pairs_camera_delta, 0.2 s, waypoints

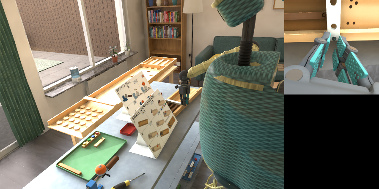R 347 64 1754, 9 90 43, 81 -32 49, 17. Base. Camera 928, -8 -89 -44

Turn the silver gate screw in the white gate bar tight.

position x=+4 y=-2 z=+5 rotation rx=-2.1 ry=-21.6 rz=-10.4 | base forward=+0 left=+0 turn_left=+0.0
